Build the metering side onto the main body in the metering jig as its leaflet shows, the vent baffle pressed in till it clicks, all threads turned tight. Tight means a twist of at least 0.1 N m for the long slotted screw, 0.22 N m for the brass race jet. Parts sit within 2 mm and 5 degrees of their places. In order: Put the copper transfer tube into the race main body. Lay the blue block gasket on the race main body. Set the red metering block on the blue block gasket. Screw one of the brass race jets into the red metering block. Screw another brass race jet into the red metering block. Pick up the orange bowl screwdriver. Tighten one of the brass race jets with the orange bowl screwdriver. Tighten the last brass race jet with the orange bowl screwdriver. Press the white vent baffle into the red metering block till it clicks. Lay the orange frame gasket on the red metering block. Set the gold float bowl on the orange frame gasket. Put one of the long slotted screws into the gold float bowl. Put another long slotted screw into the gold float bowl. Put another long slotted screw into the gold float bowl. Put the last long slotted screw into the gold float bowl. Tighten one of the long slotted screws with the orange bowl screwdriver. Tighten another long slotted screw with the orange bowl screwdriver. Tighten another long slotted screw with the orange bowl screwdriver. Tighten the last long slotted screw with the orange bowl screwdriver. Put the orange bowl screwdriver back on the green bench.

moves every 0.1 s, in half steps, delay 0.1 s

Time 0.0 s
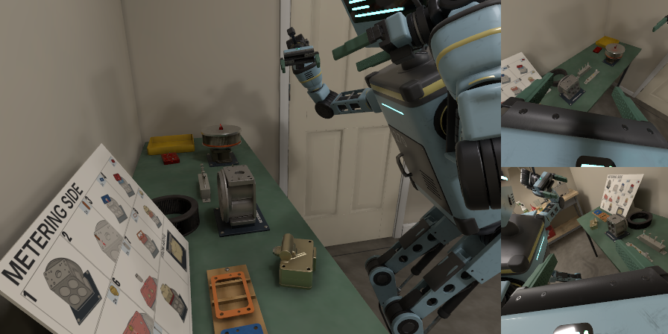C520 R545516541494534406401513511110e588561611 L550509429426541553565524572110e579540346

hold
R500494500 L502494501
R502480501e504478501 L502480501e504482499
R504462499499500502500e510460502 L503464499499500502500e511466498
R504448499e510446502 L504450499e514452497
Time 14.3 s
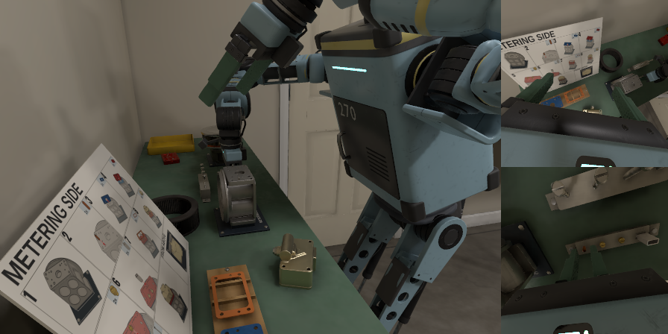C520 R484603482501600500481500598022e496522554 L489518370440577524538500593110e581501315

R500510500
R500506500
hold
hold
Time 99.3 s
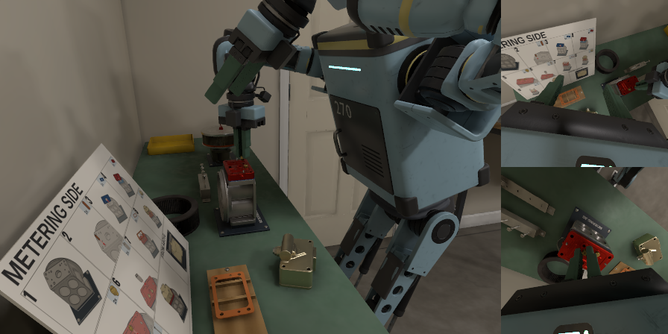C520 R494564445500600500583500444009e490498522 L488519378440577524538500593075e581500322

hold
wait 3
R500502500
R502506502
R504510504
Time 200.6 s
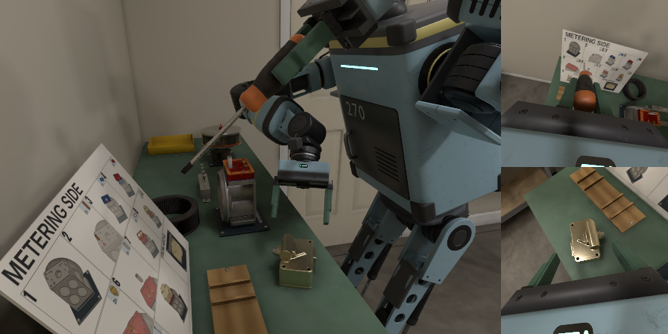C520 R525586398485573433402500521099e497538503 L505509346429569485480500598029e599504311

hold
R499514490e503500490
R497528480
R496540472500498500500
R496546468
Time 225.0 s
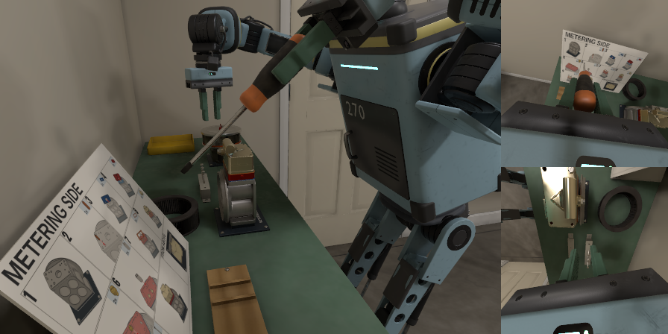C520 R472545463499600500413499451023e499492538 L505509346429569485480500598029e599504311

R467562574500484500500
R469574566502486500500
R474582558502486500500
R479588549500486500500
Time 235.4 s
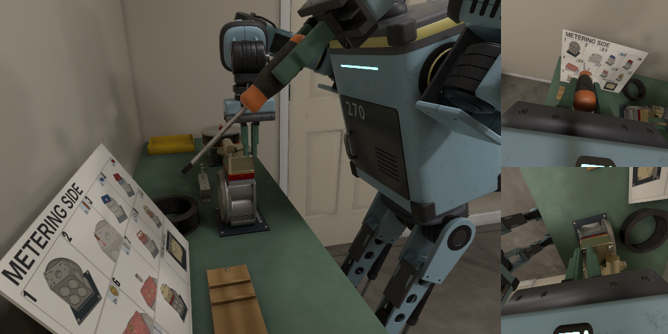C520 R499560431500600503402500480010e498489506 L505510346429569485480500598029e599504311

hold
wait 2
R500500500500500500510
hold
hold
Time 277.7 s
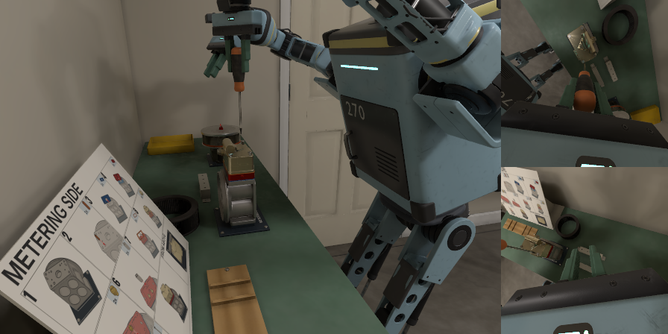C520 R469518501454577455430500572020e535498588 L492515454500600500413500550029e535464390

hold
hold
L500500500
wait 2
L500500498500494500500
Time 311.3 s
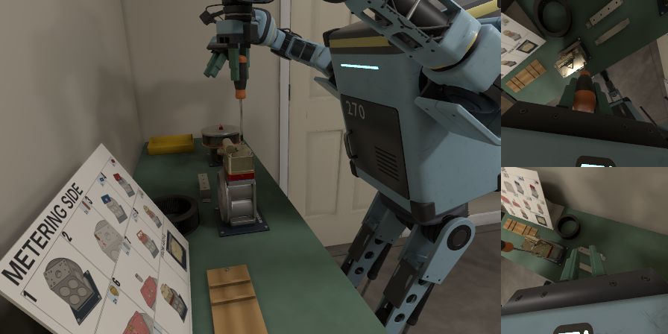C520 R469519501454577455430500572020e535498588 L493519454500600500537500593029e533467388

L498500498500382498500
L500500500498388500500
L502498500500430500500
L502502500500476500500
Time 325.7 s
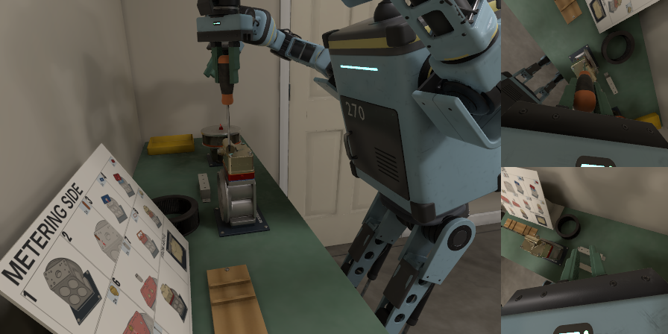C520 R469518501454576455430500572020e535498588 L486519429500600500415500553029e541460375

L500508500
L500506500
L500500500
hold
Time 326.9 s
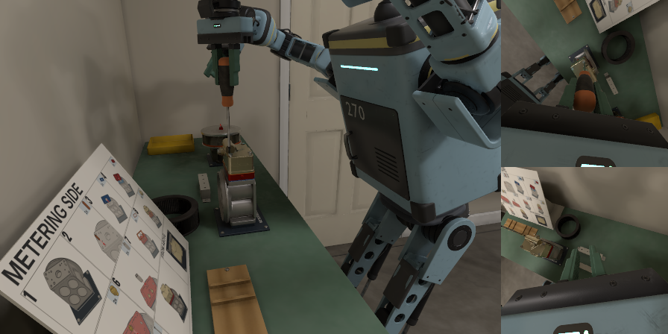C520 R469518501454576455430500572020e535498588 L486519429499600501415499553029e542460375

L511504491
L511504491
hold
L504504498496502496500
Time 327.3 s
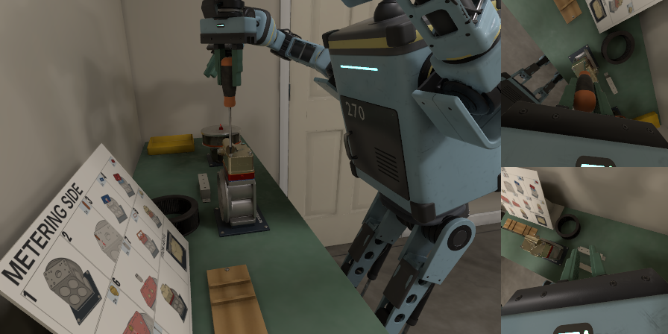C520 R469518501454577455430500572020e535498588 L487519428498600502415497553029e543460372

L498504500496506496500
L494506504496512496500
L494506502498524496500
L498504502498530498500
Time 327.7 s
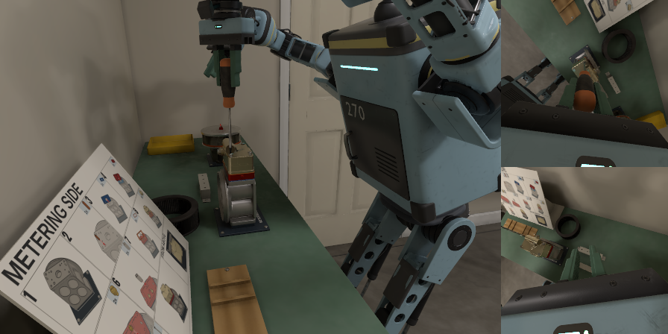C520 R469518501454576455430500572020e535498588 L486520428500600500421500562029e541461374

L500504500500520500500
L500504500500508500500
hold
hold
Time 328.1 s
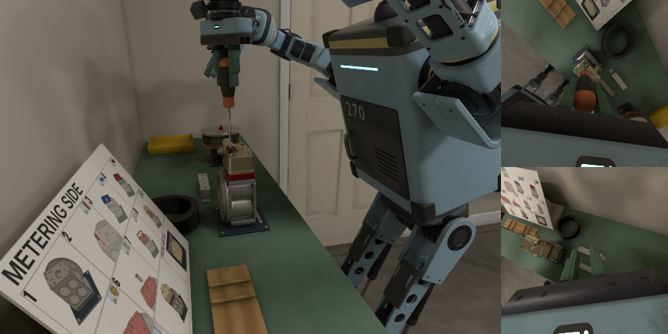C520 R469518501454576455430500572020e535498588 L486520428500600500427500569029e540462373

L500504498500548500500
L500504498500594500500
L500504498500612500500
L498504498500614500500e485526487
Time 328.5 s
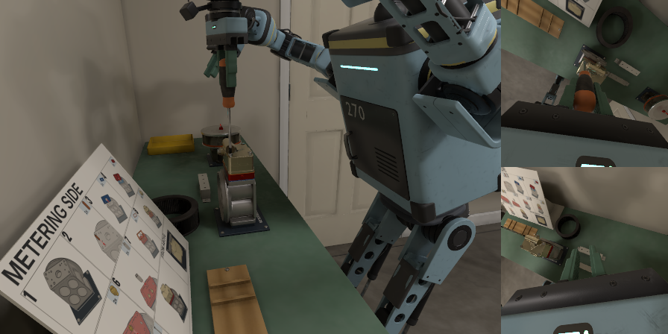C520 R469518501454577455430500572020e535498588 L486520429500600500474500597029e538466371

L498504500500616500500
L500504500500616500500
L500504500500614500500
L500504498500614500500
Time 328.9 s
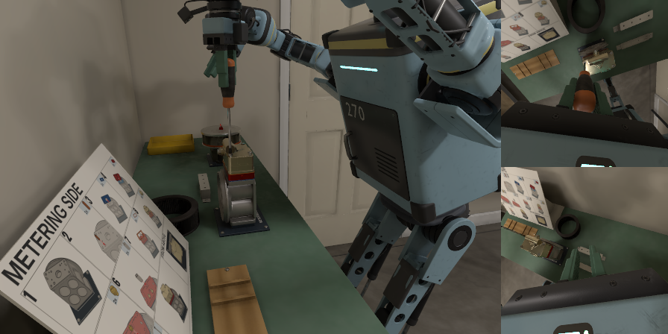C520 R469518501454576455430500572020e535498588 L486520429500600500556500583029e534472369

L500504500500616500500e489524491
L500504500500616500500
L500504500500616498500
L498504500500614498500
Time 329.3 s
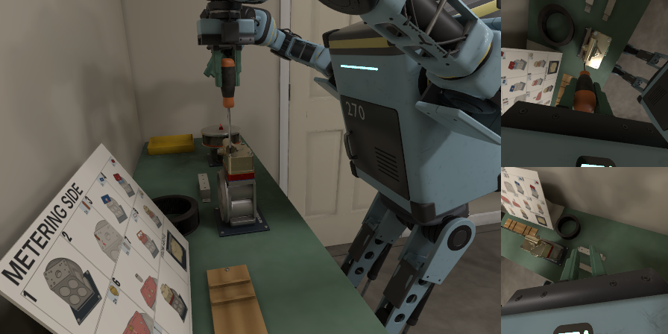C520 R469518501454577455430500572020e535498588 L486520429500600500599500511029e532477367

L500504500500614498500e490524495
L500504500500614500500
L500504500500614500500
L500504498500614500500
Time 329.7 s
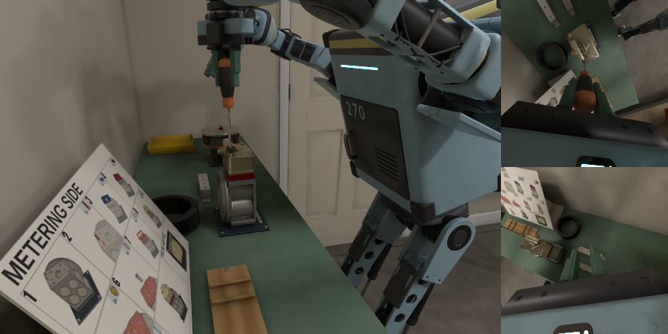C520 R469518501454576455430500572020e535498588 L486520429500600500574500432029e529482367

L500504498500614500500e492518497
L500502500500604500500
L500496500500558500500e500494504
L500488500500500498500e510472507
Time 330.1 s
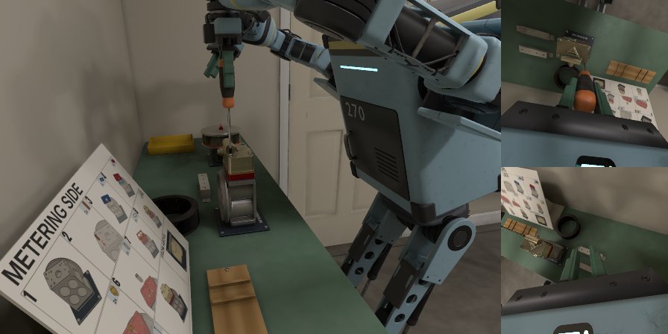C520 R469518501454576455430500572020e535498588 L486520429500600500515500401029e528484367

L500486500500442498500e514468505
L502492502500402500500e512472505
L500502502500384500500e510478503
L498500500500382500500
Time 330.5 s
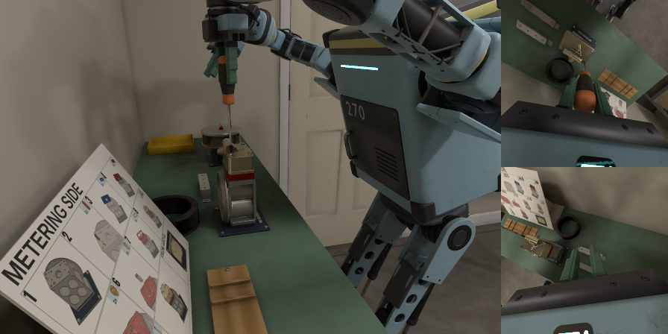C520 R469518501454576455430500572020e535498588 L486518429500600500570500428029e531478368

L500500500500380498500
L500498502500380500500e516470507
L500498502500382500500
L500498502500382500500
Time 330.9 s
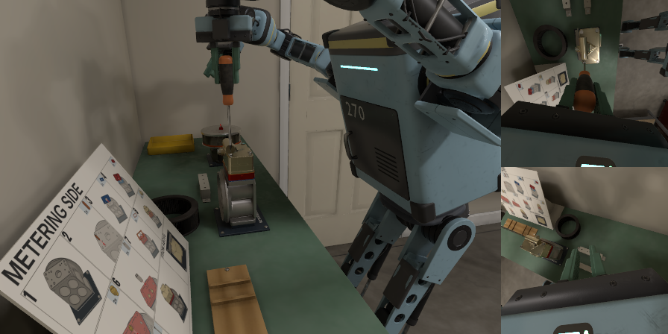C520 R469518501454576455430500572020e535498588 L486518429500600500599500510029e534472369

L500500500500388500500
L500500500500394500500
L500500502502392500500
L500498502500386500500
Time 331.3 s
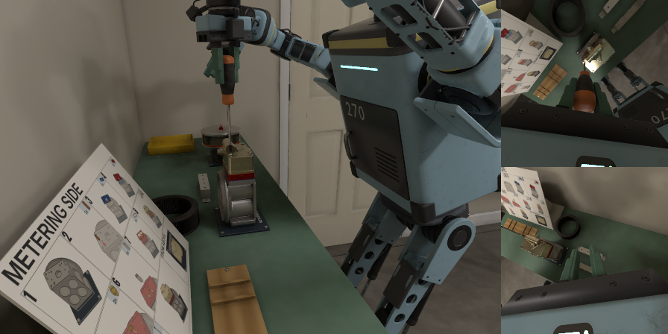C520 R469518501454576455430500572020e535498588 L486518429500600500560500580029e536468371

L500498500500382500500
L500498500500382500500
L500502500500416500500
L500504502500464500500
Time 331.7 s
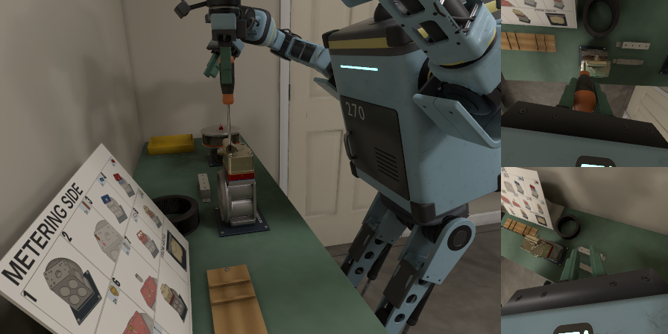C520 R469518501454576455430500572020e535498588 L486518429500600500485500599029e539464373

hold
hold
L500502498500498498500
L502504496500496498500
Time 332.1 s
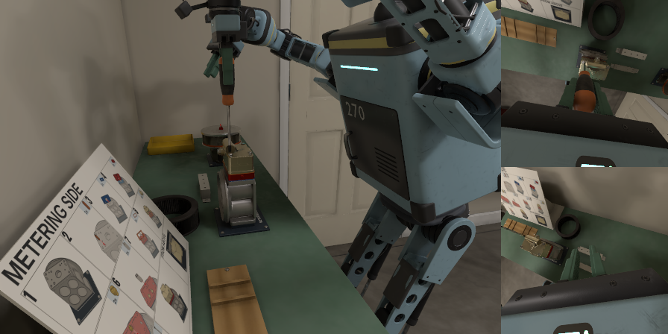C520 R469518501454576455430500572020e535498588 L486519430500600500481500598029e539464373

L502506496500496500500
L500506498
L500504496
L501504492
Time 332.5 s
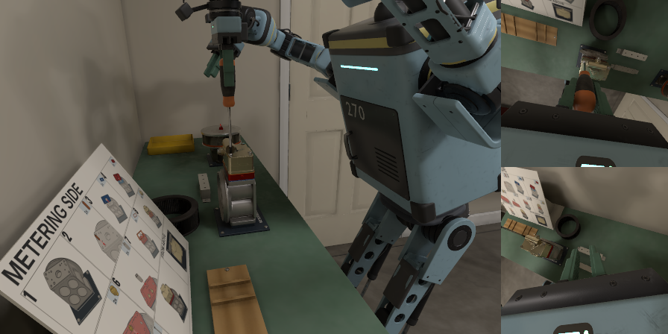C520 R469518501454576455430500572020e535498588 L486520429500600500479500598029e539464372

L501504488
L501504486
hold
L500504496496502500500
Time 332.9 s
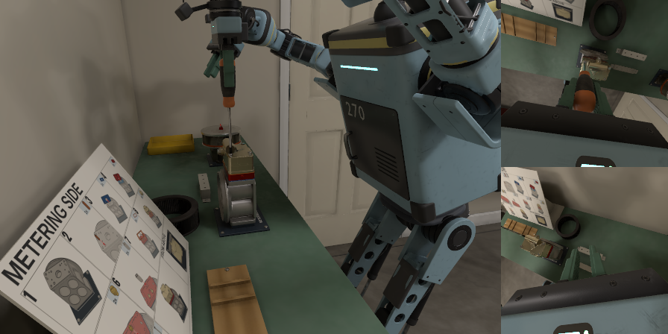C520 R469518501454576455430500572020e535498588 L487520428500600502479498598029e540464370

L500506502494506500500
L498506506494512500500
L498504506496524500500
L500504502498538500500e496504502
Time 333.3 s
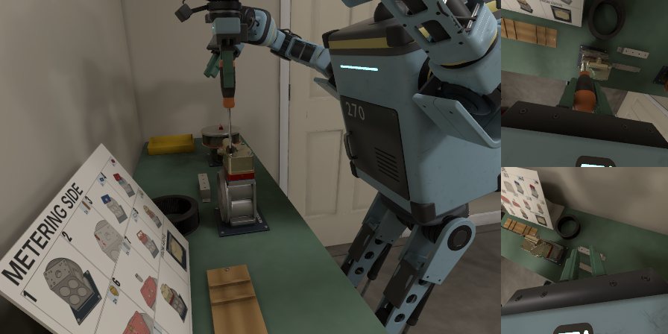C520 R469518501454576455430500572020e535498588 L486520429500600500489500599029e539465372

L500504500500564500500
L500504500500592500500
L498504500500604500500
L498504500500606500500
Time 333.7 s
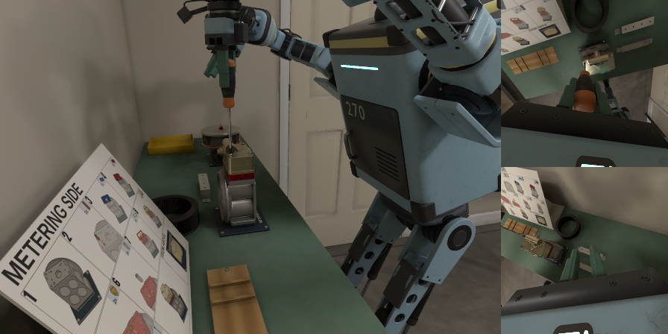C520 R469518501454577455430500572020e535498588 L486520429500600499548501588029e536468370

L498504500502606500500e489524487
L500504500502606500500
L500504502500606500500
L500504502500608500500
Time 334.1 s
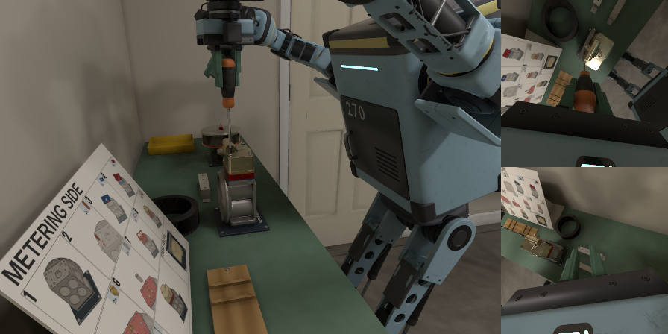C520 R469518501454576455430500572020e535498588 L486520429500600499596501528029e534473368

L500504500500608498500
L500504500502606498500e490522493
L500504500502606498500
L500504500500608498500
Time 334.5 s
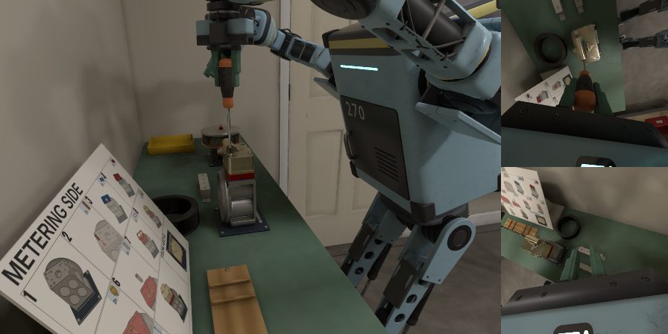C520 R469518501454576455430500572020e535498588 L486520429500600500587500451029e531478367

L502504500500608498500
L502502500500598498500
L502496500e498506500
L500488500500498498500e504490504
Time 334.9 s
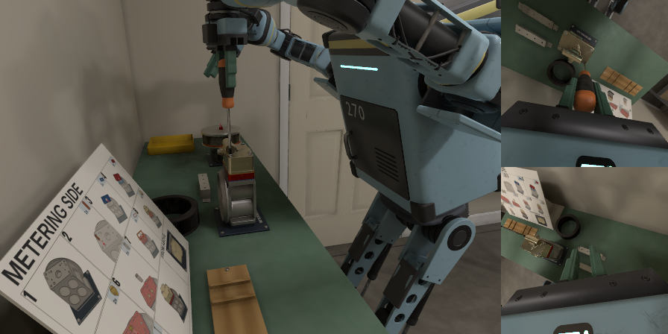C520 R469518501454577455430500572020e535498588 L486520429500600500541500409029e529482367

L502488500500442498500e508478507
L500494502500402498500
L500498502500384500500
L498498502500382500500
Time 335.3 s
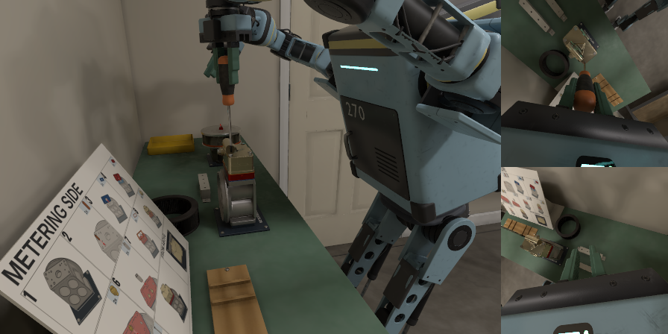C520 R469518501454576455430500572020e535498588 L486519429501600500587499450029e531478368

L500500500500382500500e514476503
L500500502502382500500
L500500502500380500500
L500496500500380500500e515470509
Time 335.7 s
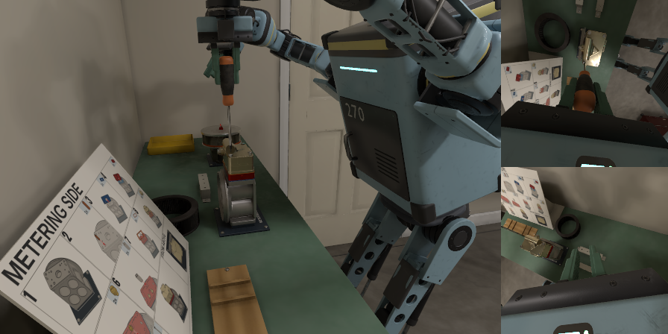C520 R469518501454576455430500572020e535498588 L486519429500600500593500536029e534473369

L500500502500380500500
L500500502500382500500
L500502500500382498500e515472515
L498498500500382500500
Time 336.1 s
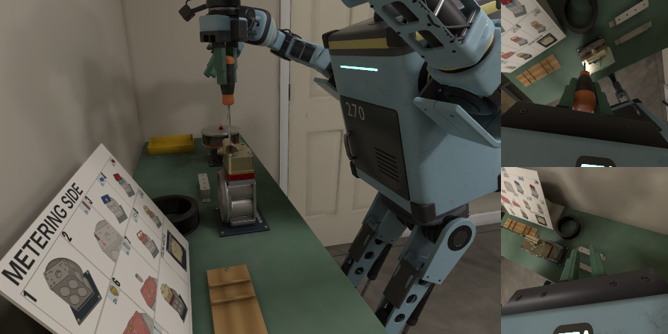C520 R469518501454577455430500572020e535498588 L486519429501600500529500596029e537467372

L500498502500382500500
L500500502500388500500
L500500500500430500500
L500502500500476500500
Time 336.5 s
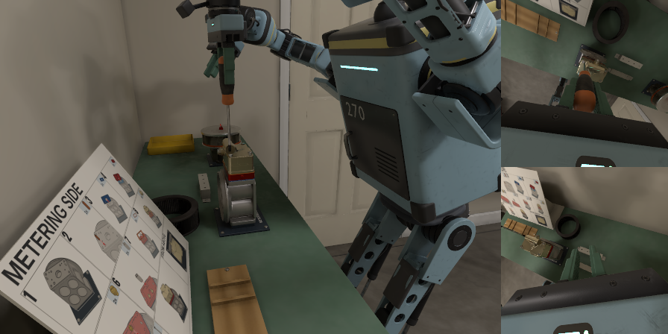C520 R469518501454576455430500572020e535498588 L486519430500600500457500590029e540462375

hold
hold
L500500500500500500500
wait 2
L500502498500498500500
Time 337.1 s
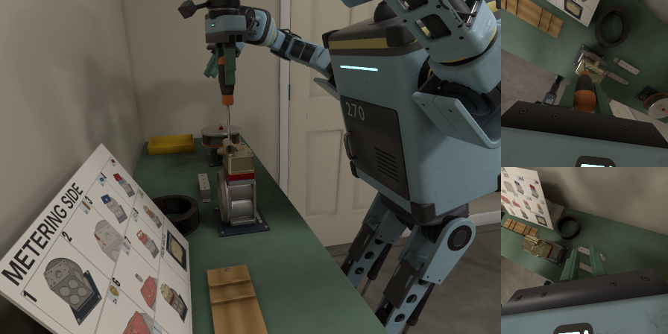C520 R469518501454576455430500572020e535498588 L486519430500600500455500590029e540462375

L500506496500496500500
L502506496
L502506496
L502504494
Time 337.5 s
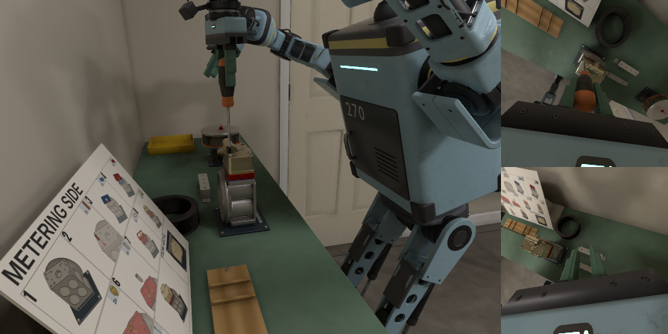C520 R469518501454576455430500572020e535498588 L486520429499600500454499589029e541462374

L503504492
L505504490
L507504488
hold
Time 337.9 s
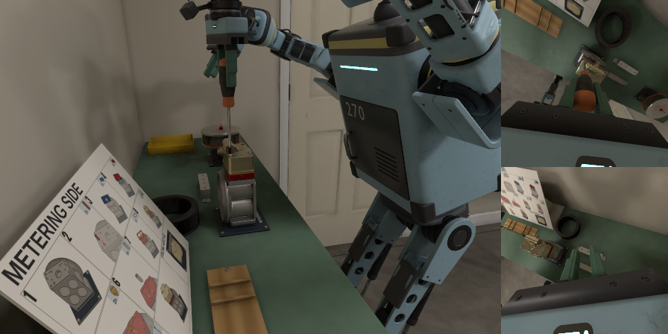C520 R469518501454576455430500572020e535498588 L487520428499600502454498589029e541462372

hold
L498506500496506498500
L496506506496514498500
L498504506496524498500e493502514
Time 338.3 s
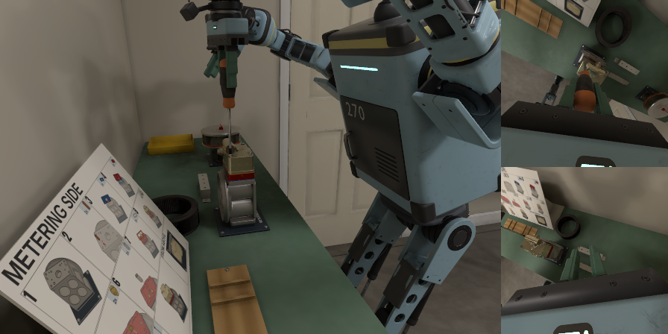C520 R469518501454576455430500572020e535498588 L486520428500600501458499591029e540462372

L500504504498536500500
L500504500500566500500
L498504500500596500500
L498504500500610498500
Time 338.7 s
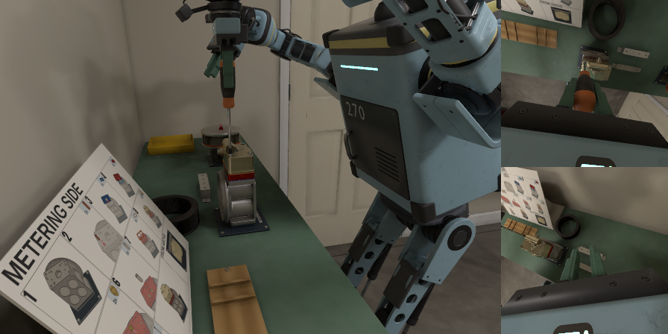C520 R469518501454576455430500572020e535498588 L486520429500600500504500600029e538465371

L498504500500612500500e485528485
L500504500500612500500
L500504500500612500500
L500504500500612500500e487526489
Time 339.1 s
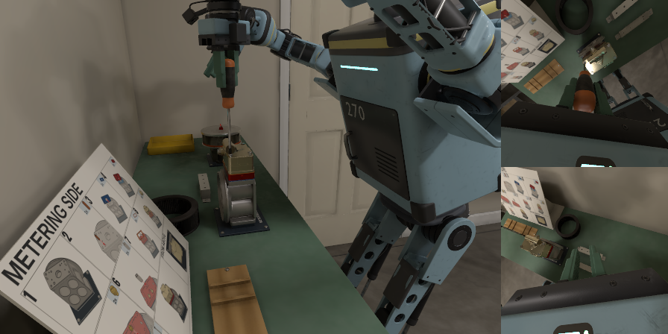C520 R469518501454576455430500572020e535498588 L486520429500600500577501564029e535471369

L498504500500612498500
L498504500500612498500
L500504500500612500500
L500504500500612500500e490522493
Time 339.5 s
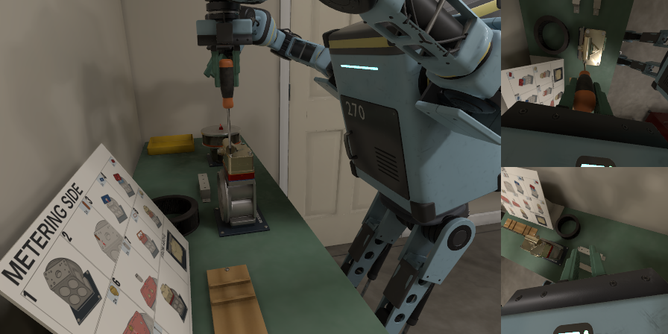C520 R469518501454577455430500572020e535498588 L486520429500600500599500486029e532477368

L500504500500612500500
L500504500500612500500
L500504500500612500500
L500504500500612500500e490520499
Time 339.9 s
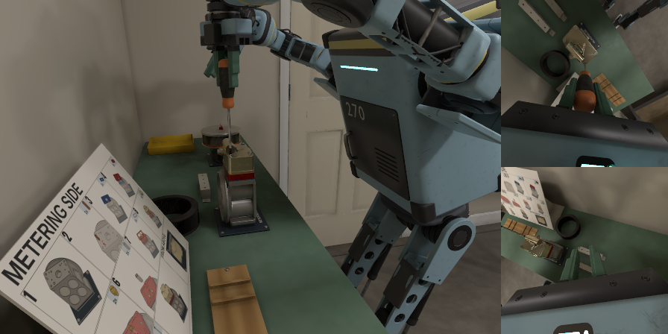C520 R469518501454576455430500572020e535498588 L486520429500600500556500417029e530481367

L500502500500602500500
L500496500
L498488500500500498500
L498486500500442498500
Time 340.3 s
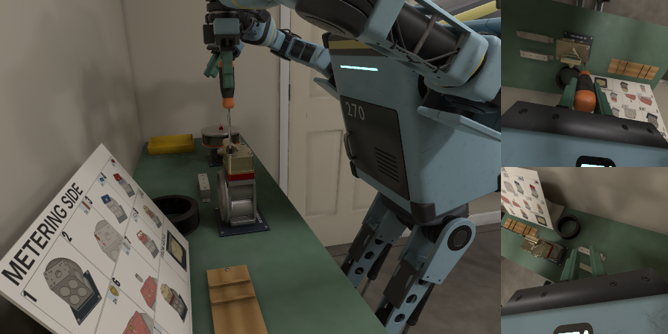C520 R469518501454577455430500572020e535498588 L486519429501600500518500402029e529483367

L500494500500402500500e510474505
L502500502500384500500
L500498500500382500500
L498500500500382500500
